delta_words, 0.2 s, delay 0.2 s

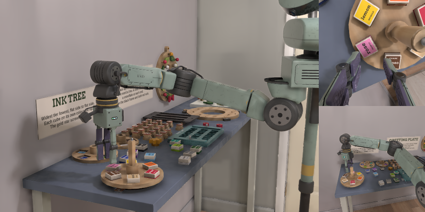R -152 371 1126, 0 100 0, 59 0 -81, 42. Camera 450, 0 19 98, 100 0 0

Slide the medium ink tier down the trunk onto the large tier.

R left 31 up 11 away 91 tipaway 0
